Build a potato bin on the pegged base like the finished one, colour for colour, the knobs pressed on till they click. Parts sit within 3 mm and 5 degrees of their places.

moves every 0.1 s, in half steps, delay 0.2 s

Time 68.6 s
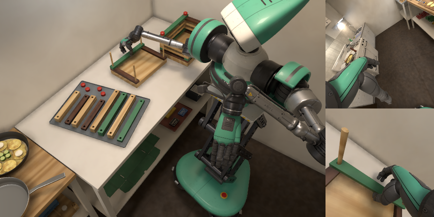C551 R435791606501600503424499565042t515519624i524576625m507576625r490540565l479539559e534753563 L540699368500600500530500595096t515512623i521394624m504394625r487393622l472396602e619684359

R500400545500540500500
R501406547500540500500
R499418543500536500500
R499438531500526500500
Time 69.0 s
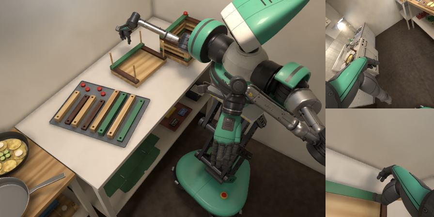C551 R435768616500600501445499583043t515518624i524576625m507576625r490540566l479539560e525746567 L540699368500600500530500595096t515512623i521394624m504394625r487393622l472396602e619684359

R500458518500516500500
R500480508500508500500
R500494503
hold
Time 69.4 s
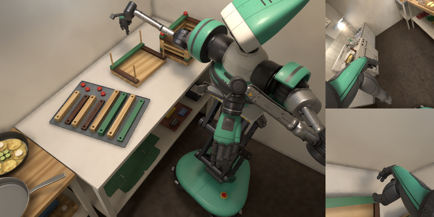C551 R435759620499600500457499590043t515518624i524576625m507576625r490540566l479539560e520741569 L540699368500600500530500595096t515512623i521394624m504394625r487393622l472396602e619684359

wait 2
R499504483500496500500
R497508462500492500500e514510496
R494512435500488500500e519516493
R490518413500482500500
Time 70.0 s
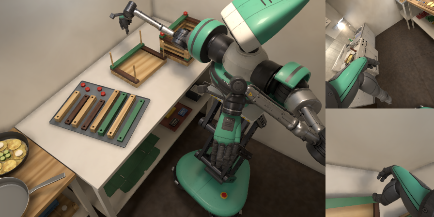C551 R435759618499600501455499589043t515518624i524576625m507576625r490540566l479539560e521742569 L540699368500600500530500595096t515512623i521394624m504394625r487393622l472396602e619684359

R489522396500478500500
R489524387500476500500
R486524385499476499500
R486526385497476500500e509518487
